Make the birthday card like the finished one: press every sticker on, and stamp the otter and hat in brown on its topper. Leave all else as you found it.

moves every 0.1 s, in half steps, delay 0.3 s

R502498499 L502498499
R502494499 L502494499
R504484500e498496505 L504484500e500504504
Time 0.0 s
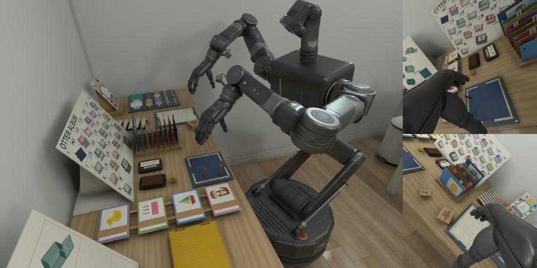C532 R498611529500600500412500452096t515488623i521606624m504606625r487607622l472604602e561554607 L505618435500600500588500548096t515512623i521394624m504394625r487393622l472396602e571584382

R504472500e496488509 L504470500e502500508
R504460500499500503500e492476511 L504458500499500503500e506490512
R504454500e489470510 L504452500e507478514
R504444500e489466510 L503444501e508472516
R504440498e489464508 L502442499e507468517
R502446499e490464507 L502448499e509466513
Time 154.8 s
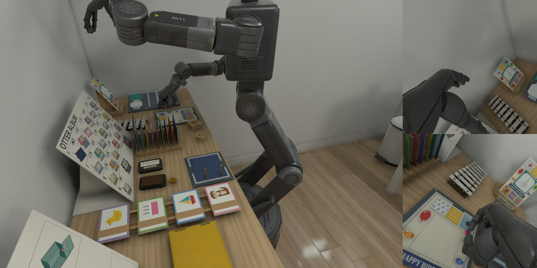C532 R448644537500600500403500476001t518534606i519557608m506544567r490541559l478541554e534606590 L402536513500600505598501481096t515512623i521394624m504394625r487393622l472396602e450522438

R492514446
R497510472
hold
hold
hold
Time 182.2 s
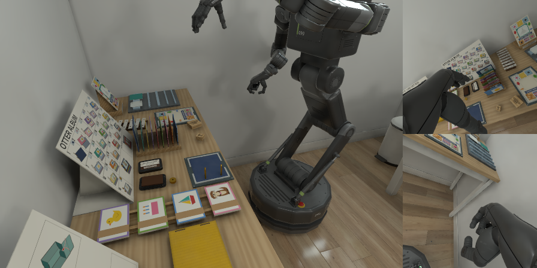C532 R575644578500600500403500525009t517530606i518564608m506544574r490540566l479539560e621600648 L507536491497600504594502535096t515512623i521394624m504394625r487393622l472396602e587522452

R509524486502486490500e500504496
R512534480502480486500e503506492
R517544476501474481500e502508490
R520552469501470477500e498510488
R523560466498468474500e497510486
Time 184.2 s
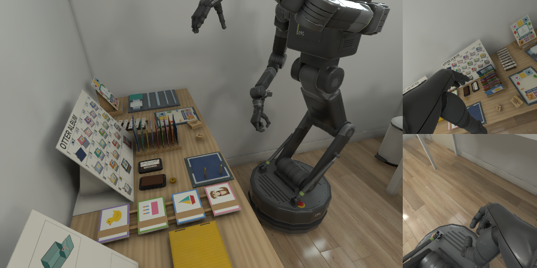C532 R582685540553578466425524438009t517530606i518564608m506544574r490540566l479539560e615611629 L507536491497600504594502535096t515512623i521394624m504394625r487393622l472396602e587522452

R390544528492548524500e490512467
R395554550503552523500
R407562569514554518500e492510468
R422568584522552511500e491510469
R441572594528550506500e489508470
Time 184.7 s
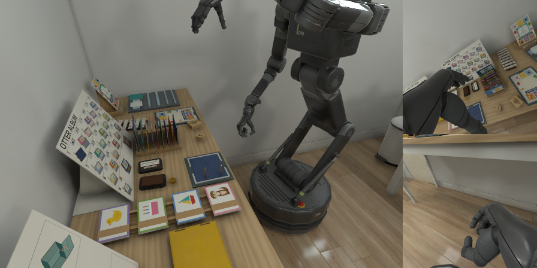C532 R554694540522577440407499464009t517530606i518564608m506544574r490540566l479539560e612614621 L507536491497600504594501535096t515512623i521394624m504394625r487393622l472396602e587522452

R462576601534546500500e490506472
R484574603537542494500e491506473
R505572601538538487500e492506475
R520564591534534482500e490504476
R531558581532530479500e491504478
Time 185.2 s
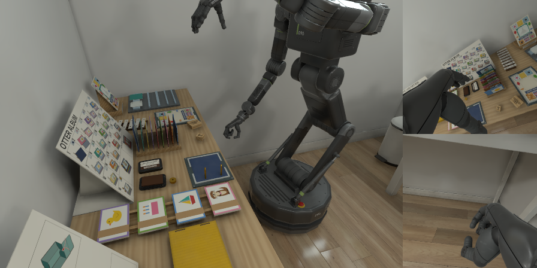C532 R537713563493589456400496506009t517530606i518564608m506544574r490540566l479539560e610616614 L507536491497600504594502535096t515512623i521394624m504394625r487393622l472396602e587522452

R537550571529524478500e492504480
R542540559526520480500
R544532549521516480500
R538524539516512483500
R529516525511508487500
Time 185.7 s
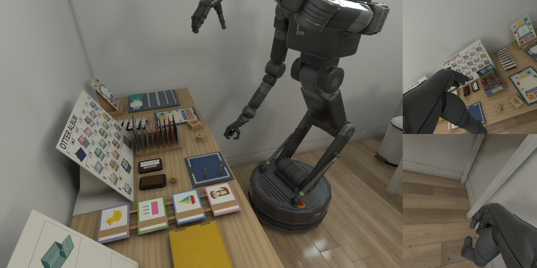C532 R543728585501599483406507532009t517530606i518564608m506544574r490540566l479539560e608617609 L507536491497600504594501535096t515512623i521394624m504394625r487393622l472396602e587522452

R522510516509506491500
R511504508
hold
hold
hold
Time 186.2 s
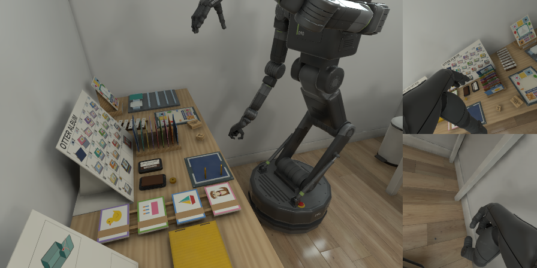C532 R552734594512599494410513541009t517530606i518564608m506544574r490540566l479539560e607617607 L507536491497600504594501535096t515512623i521394624m504394625r487393622l472396602e587522452

R500500500
R502504499e501506497 L502504499e498510501
R502510499e503514496 L502512499e495524503
R502518499e504522498 L502520499e493536504
R500526500e502530499 L502526499e493542504
R502534499e502538499 L502534499e495548503
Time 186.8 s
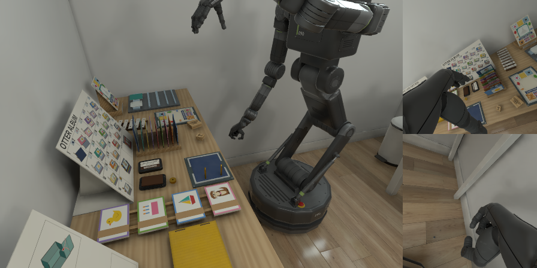C532 R552735594512599494410514542009t517530606i518564608m506544574r490540566l479539560e607619607 L507537491497600505594501535096t515512623i521394624m504394625r487393622l472396602e587524453

R502540499e500542500 L502540499e494554501
R503546501e495544496 L502546499e492558502
R501554502e487546489 L502556499e493564499
R502552499499500498500e491546491 L502554499e493562499
R502546499e495546496 L501548497e491556500
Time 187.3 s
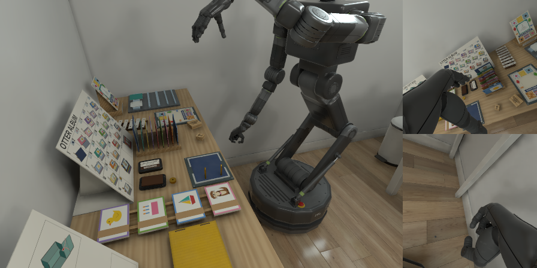C532 R552745594512599494410513541009t517530606i518564608m506544574r490540566l479539560e607628606 L507546491497600505594502535096t515512623i521394624m504394625r487393622l472396602e585537453

R502538499e504544503 L499538498e491550500
R503540501e504544503 L500540500e491550500
R501540502e503544501 L502540499e490550498
R500540500e501544502 L502542499e490550498
R501542497e500544500 L501544497e490552498
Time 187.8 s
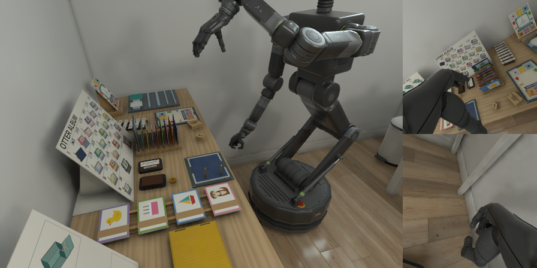C532 R553757594513599494410515541009t517530606i518564608m506544574r490540566l479539560e606639605 L506559491497600505594502535096t515512623i521394624m504394625r487393622l472396602e583551453

R503542501502500499500e501544502 L499542498502500499500e488550499
R503542501e504546503 L502542499e487552498
R500542500e502546504 L502542499e487552498
R503542501e503546505 L502542499e487554496
R500542500e503546505 L499542498e485554497
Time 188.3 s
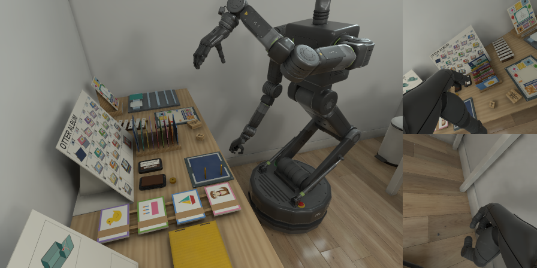C532 R553768594514599494410515541009t517530606i518564608m506544574r490540566l479539560e606650605 L506570491497600505594501535096t515512623i521394624m504394625r487393622l472396602e580564452

R503542501e502546504 L499544498e485554497
R501544502e501546502 L502546499499500498500e485556497
R501544502e502546504 L502546499e484556495
R500542500e503546505 L502542499e482554496
R503544501e500546504 L501544497e484556495
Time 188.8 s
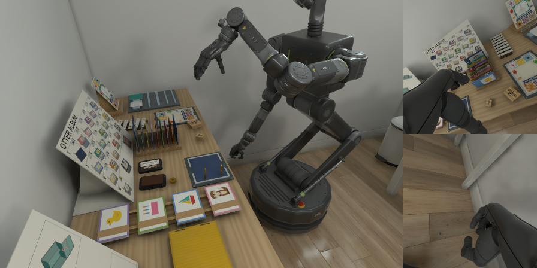C532 R553779595514599495410515541009t517530606i518564608m506544574r490540566l479539560e606661606 L506582491498600505594501535096t515512623i521394624m504394625r487393622l472396602e577578451

R502542499e500546504 L502544499e482556496
R502542499e503546505 L500544500e482556496
R502540499e504546507 L500540500e480554497
R503544501e502546504 L502544499e479558495
R503542501e501546506 L502542499e479556495
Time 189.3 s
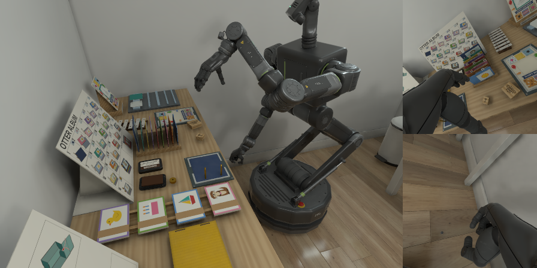C532 R553791595514599495410515541009t517530606i518564608m506544574r490540566l479539560e607673607 L506593491498600505594500535096t515512623i521394624m504394625r487393622l472396602e572592450

R500542500e500546504 L502542499e482550491
R500538500e502544508 L503538501e483542489
R500540500e501546506 L504542498e483542484
R503540501502500499500e502546508 L502540499e485538483
R502544499e498548505 L502544499e485536481
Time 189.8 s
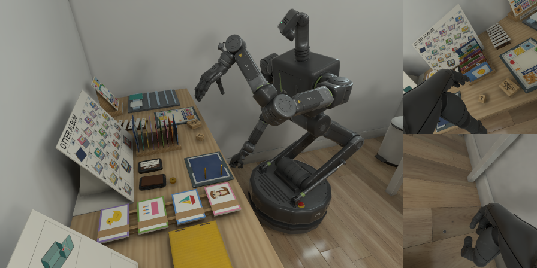C532 R554802595514599495410515541009t517530606i518564608m506544574r490540566l479539560e607685609 L505605491498600505594500535096t515512623i521394624m504394625r487393622l472396602e567605448

R499542498500500500500e500546509 L503540501e484532479
R498542501e498548510 L504542498e486532478
R498540501e499546512 L504540498e484530479
R499542498e497548508 L504542500e487530480
R499540498e498546510 L504538500e485530481
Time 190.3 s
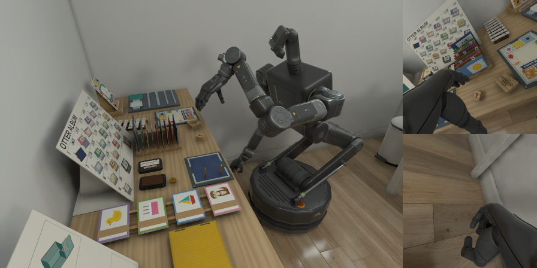C532 R554813595514599495410515541009t517530606i518564608m506544574r490540566l479539560e607697611 L505616491498600505594500535096t515512623i521394624m504394625r487393622l472396602e563614443

R497540499e498546513 L504536500e485530483
R497536499499500503500e499544516 L503532501e484528486
R496530497e501542520 L504526503e483526489
R496522497e499532516 L505516502501500502500e488518490
R496514500e495522512 L507508501e494512492
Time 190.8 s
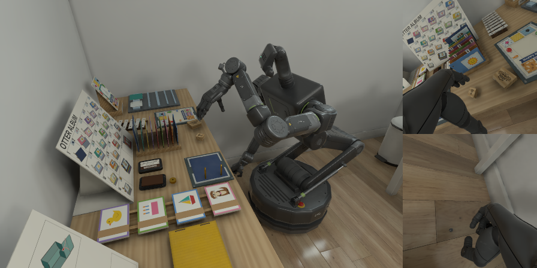C532 R553823595514599495410515542009t517530606i518564608m506544574r490540566l479539560e606708614 L506626491498600505594500535096t515512623i521394624m504394625r487393622l472396602e559622438

R496506497e492510506 L507502501499500503500
R497502499e493504504 L504500500
Re496502500 L502500499
R503500501
hold
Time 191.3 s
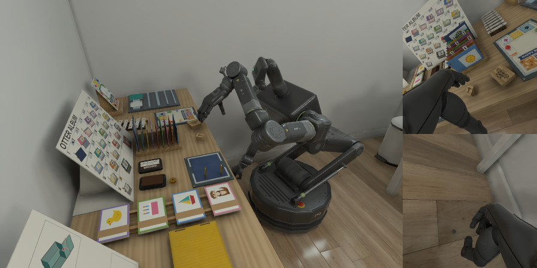C532 R552827594513599494410514542009t517530606i518564608m506544574r490540566l479539560e606713617 L507628491496600504594502535096t515512623i521394624m504394625r487393622l472396602e558624437

hold
Rt500502502i501499501
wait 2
Rt500502502i501499501
Ri501499501
Rt500502502
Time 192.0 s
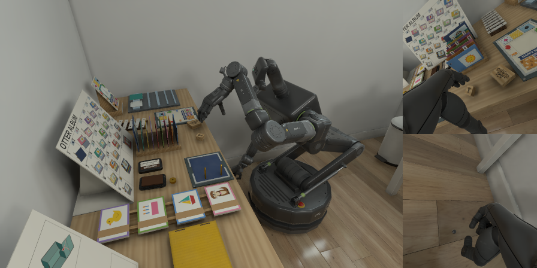C532 R552827594513599495410514541007t517532608i519563609m506544574r490540566l479539560e606713617 L507628491497600504594502535096t515512623i521394624m504394625r487393622l472396602e558624437

Rt500502502i501499501
Ri501499501
Rt500502502
R500498500i500498501
Rt499500502i500498501
Rt499499502
Rt499499502i501498500
R499512503499504503500t499499502
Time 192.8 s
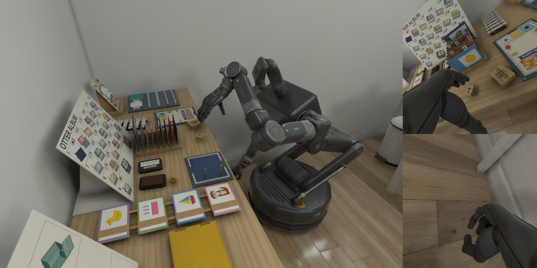C532 R552827594513599495410514541002t517535613i520560612m506544574r490540566l479539560e606713617 L507629491497600504594502535096t515512623i521394624m504394625r487393622l472396602e558624437

R496534505499508503500t499498502
R493558508500514500500t499498502i500498500
R489572510500520500500t499498502
R489570510500522500500t499498502
R494558505500516500500t499498502i500498500
R498536505500510500500t499497502
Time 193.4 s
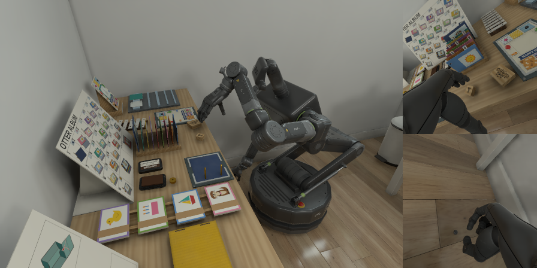C532 R551835595512599493413514548003t516533616i521558612m506544574r490540566l479539560e600719608 L507629491497600504594502535096t515512623i521394624m504394625r487393622l472396602e558624437

R501516502
Rt499498501i500498500
Rt499498501
hold
Rt499492502i500498500
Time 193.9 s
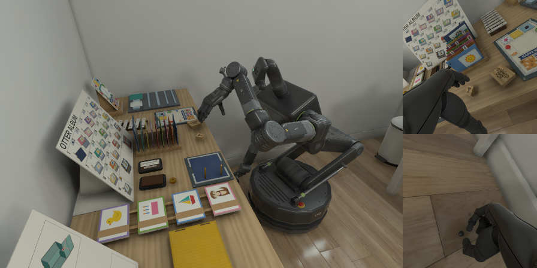C532 R549846596511599491419514556006t514529619i521555612m506544574r490540566l479539560e592723599 L507629491497600504594502535096t515512623i521394624m504394625r487393622l472396602e558624437

hold
hold
Rt500497501i500498500
hold
Rt501498501
Rt501498501i500498500
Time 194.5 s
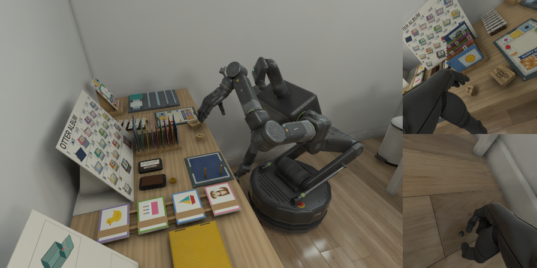C532 R549846596511599492419514556012t513521621i521552612m506544574r490540566l479539560e592723599 L507629491497600504594502535096t515512623i521394624m504394625r487393622l472396602e558624437

hold
Rt502498501
Rt502499501i500498500
Rt502499501
Rt503500501
Rt503499500i500498500
hold
R497498504499500498500t504497500i499497500
R494500505496500493500
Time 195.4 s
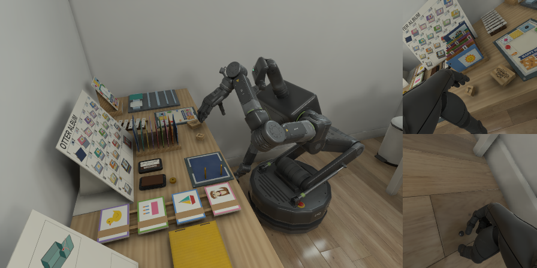C532 R549846596511599492419514556014t518517624i521547612m506544574r490540566l479539560e592723599 L507629491497600505594502535096t515512623i521394624m504394625r487393622l472396602e558624437

R489502506493500490500i500497500
R490502503493500490500i500497500
R491500505493500490500
R491500505492498489500i500497500
R489500506492498489500
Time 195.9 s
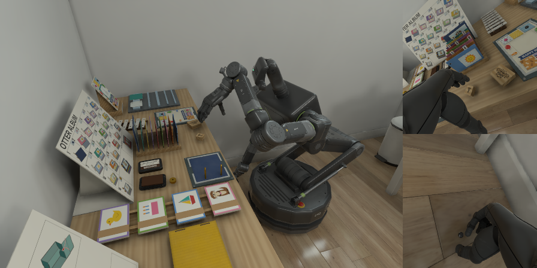C532 R548847597517598488420521556014t522514624i521543612m506544574r490540566l479539560e589723601 L507629491497600504594502535096t515512623i521394624m504394625r487393622l472396602e558624437

R491502505492500489500i499497500
R492502506494500492500
R496500502497500495500
R500498500499500498500i500500501
hold
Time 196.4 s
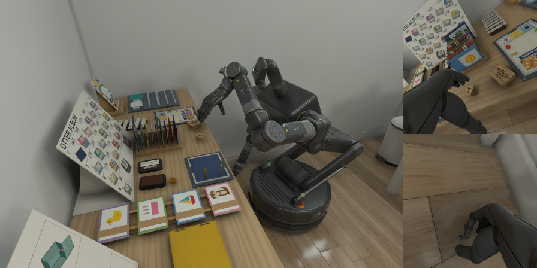C532 R546847598526595482422531553013t522514624i520539612m506544574r490540566l479539560e584722605 L507629491497600504594502535096t515512623i521394624m504394625r487393622l472396602e558624437

hold
Ri500501501
Ri500501502
hold
Ri500501501
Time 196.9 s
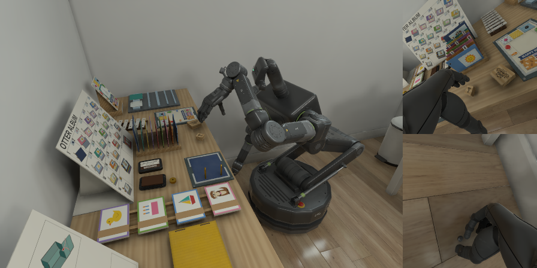C532 R546847598526595481422532553013t522514624i520539613m506544574r490540566l479539560e583722605 L507629491497600504594502535096t515512623i521394624m504394625r487393622l472396602e558624437

Ri500502502
hold
hold
Ri500502501
Ri500502501
Ri500501501
hold
Ri500499500
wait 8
R497506506505500506500
R498514505508500511500
R503516501
R505512497
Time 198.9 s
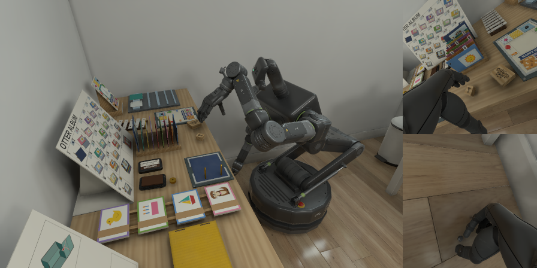C532 R546847598526595482422532553015t522514624i520543618m506544574r490540566l479539560e583723604 L507629491497600504594502535096t515512623i521394624m504394625r487393622l472396602e558624437

R500508500
R502506499
hold
hold
hold
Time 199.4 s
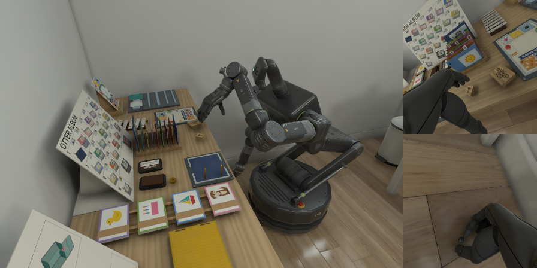C532 R546851599522596485420527554015t522514624i520543618m506544574r490540566l479539560e579724596 L507629491497600504594502535096t515512623i521394624m504394625r487393622l472396602e558624437

Rt500501501i500502501
Rt500501500
Rt501500500
Rt500499500
Rt500499500
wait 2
Rt498503501
hold
Rt498503501
Rt499505500
Rt500506500
Rt501504500
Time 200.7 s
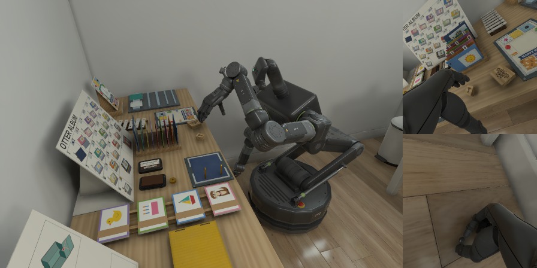C532 R546852599522596485420527554014t521515625i520543618m506544574r490540566l479539560e579724596 L507629491497600505594502535096t515512623i521394624m504394625r487393622l472396602e558624437

Rt502504500
hold
hold
R500496500505500504500
R502496499506500508500
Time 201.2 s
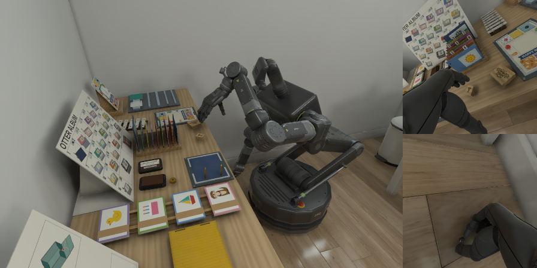C532 R546852599522596484421527554014t521515626i520543617m506544574r490540566l479539560e578724596 L507629491497600505594502535096t515512623i521394624m504394625r487393622l472396602e558624437

hold
R501496497
hold
hold
Rt500503500
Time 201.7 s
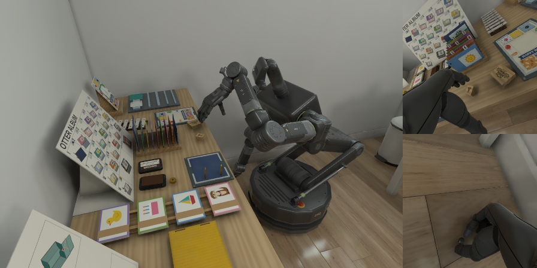C532 R546851599520597486420524555015t522514626i520544618m506544574r490540566l479539560e579724596 L507629491497600505594502535096t515512623i521394624m504394625r487393622l472396602e558624437

Rt503494500i500499500
Rt503493500i500499500
Ri500501500
Rt502495499i500501500
Rt500499499
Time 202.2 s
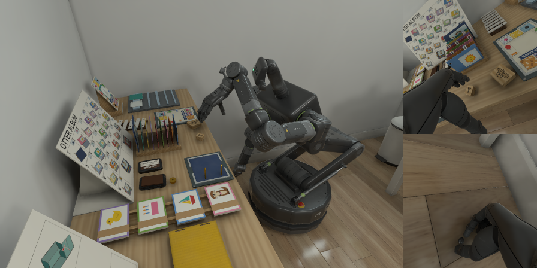C532 R546851599520597486420524555018t524510626i520543618m506544574r490540566l479539560e580725596 L507629491497600505594501535096t515512623i521394624m504394625r487393622l472396602e558624437

Rt499502500
Rt498504500
Rt498504500
Rt498503500
Rt499502500
Rt499502500
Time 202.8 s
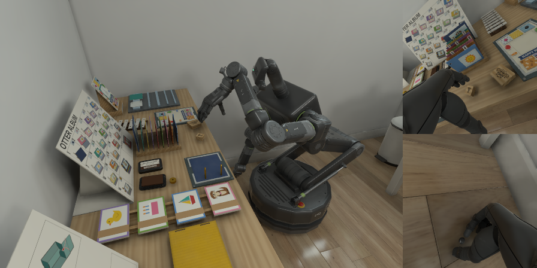C532 R546851599519597487420523555020t524509625i520544618m506544574r490540566l479539560e580725596 L507629491497600504594502535096t515512623i521394624m504394625r487393622l472396602e558624437

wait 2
R500494500
R501488502
R503486501499500498500
R502488499496500497500e521496509
R501492497496500497500e511498503
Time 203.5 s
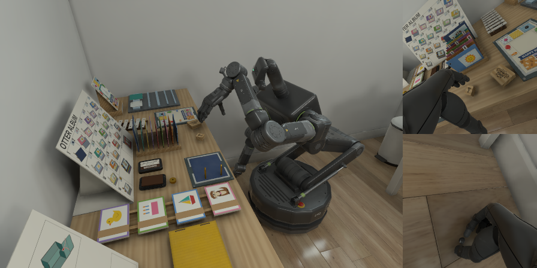C532 R546851599519597487420523555016t522512625i520544618m506544574r490540566l479539560e582724597 L507629491497600504594502535096t515512623i521394624m504394625r487393622l472396602e558624437

Re504500500
hold
hold
hold
Rt500506500
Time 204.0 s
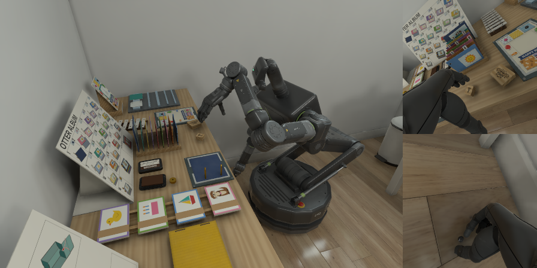C532 R546849598521597485420526555016t522512625i520544618m506544574r490540566l479539560e585724598 L507629491497600504594502535096t515512623i521394624m504394625r487393622l472396602e558624437

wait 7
Rt500499500
hold
hold
R500498500496500493500
R498500501491500487500
R496504502492500489500
R499508503
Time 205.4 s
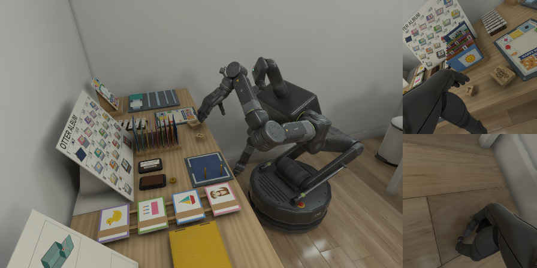C532 R546849598521597485420526555011t522517625i520544618m506544574r490540566l479539560e584724599 L507629491497600504594502535096t515512623i521394624m504394625r487393622l472396602e558624437

R500508500
R500506500
hold
hold
hold
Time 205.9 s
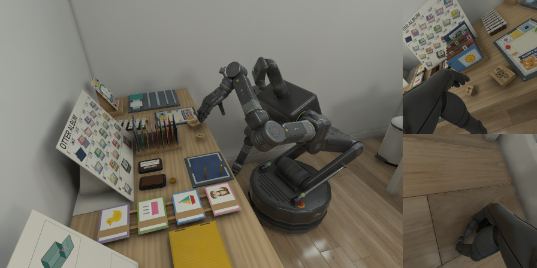C532 R546851599527594481422533553011t522517625i520544618m506544574r490540566l479539560e579724598 L507629491497600504594502535096t515512623i521394624m504394625r487393622l472396602e558624437

Rt499505500
hold
R502498499t499505500
Rt500505500
Rt500505500
Rt501505500
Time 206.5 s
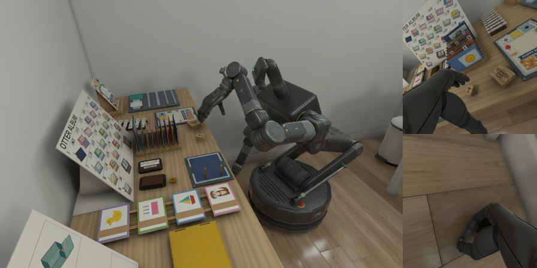C532 R546851598527594481422533553007t521522625i520544618m506544574r490540566l479539560e578724598 L507629491497600504594502535096t515512623i521394624m504394625r487393622l472396602e558624437

hold
Rt501506499
hold
Rt502507499
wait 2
R500496500
hold
R500494500
R500492500
R498492501
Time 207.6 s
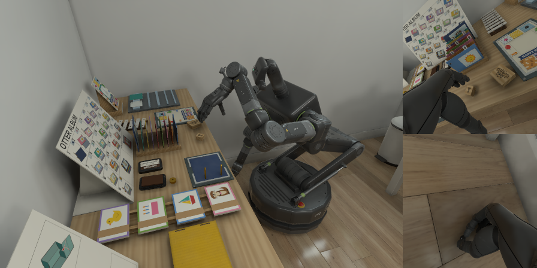C532 R546851598527594480422534553005t522524626i520545618m506544574r490540566l479539560e579724598 L507629491497600505594501535096t515512623i521394624m504394625r487393622l472396602e558624437

R498490501t501504499
R498488501t502503500
R501488502t502502500
Rt500501500
hold
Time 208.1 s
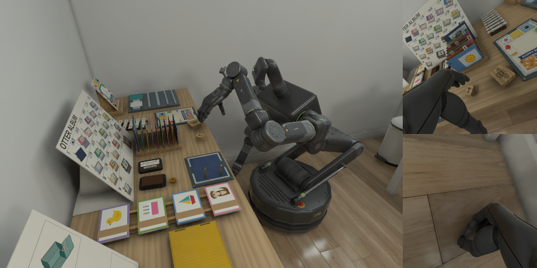C532 R546850598527594481422533553000t523529625i520544618m506544574r490540566l479539560e581723601 L507629491497600504594502535096t515512623i521394624m504394625r487393622l472396602e558624437

hold
R504492495503500505500t495485499i499521505
R506486495507500510500t492482493i495536495
R511488494509500513500t493488485i496530488
R511494494509500513500t496496483i497514487
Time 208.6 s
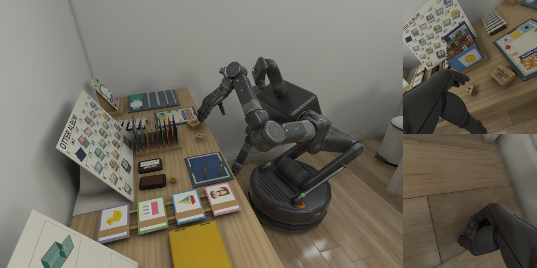C532 R546849598527594481422533553000t524530625i520545618m506544574r490540566l479539560e583723602 L507629491497600504594502535096t515512623i521394624m504394625r487393622l472396602e558624437

R518502491508500511500t499501488i500497494
R518502491508500511500t500507495i501491499
R511500494506500508500t501510498i502488500
R504498498t501512499i501492500
Ri501495500
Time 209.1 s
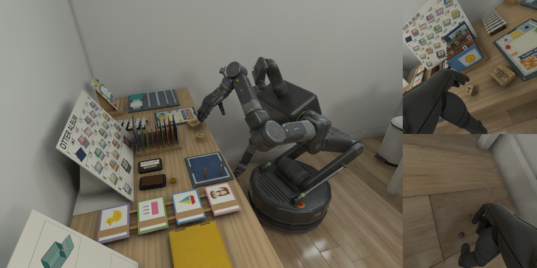C532 R549848597518598488419521555026t516517607i516573608m506544574r490540566l479539560e590724597 L507629491497600504594502535096t515512623i521394624m504394625r487393622l472396602e558624437

Ri500497500
Rt500501500i500499499
Rt500498499i501494498m500500499r500500499l500500499
Rt500499500i500499500m499500500r499500500l500501500
Rt500501500i500499500
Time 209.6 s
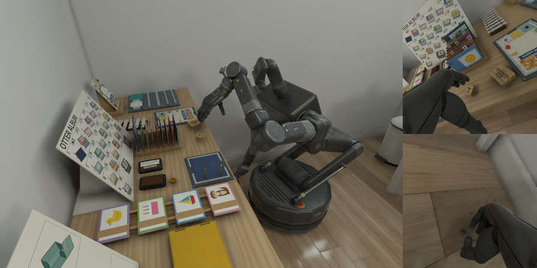C532 R550848596515598490419518556008t517531606i518563608m506544574r490540566l479539560e591724596 L507629491497600504594502535096t515512623i521394624m504394625r487393622l472396602e558624437

R504498500t500500501i499502501m500500501r500500501 B501499500
R511498499t500501500i500499500 B504498500
R520498499t501506498i501495498m500500498r500500498l500500498 B508496500
R521500498t500502500i500501500m500499500r500501500l500499500 B510495500
R521500498m500500501 B510495500
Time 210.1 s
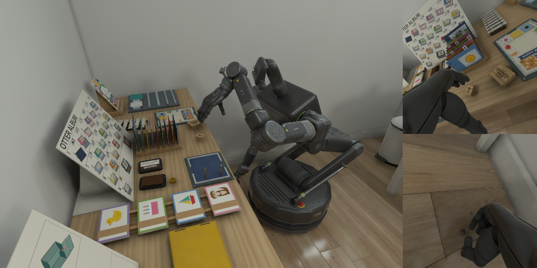C532 R550848597515598490419518556007t517530606i518561608m506544574r490540566l479540560e591724596 L506629491497600505594502535096t515512623i521394624m504394625r487393622l472396602e557624437

R515498499t500499501m500500501r500500501 B508496500
R511496499
hold
hold
hold
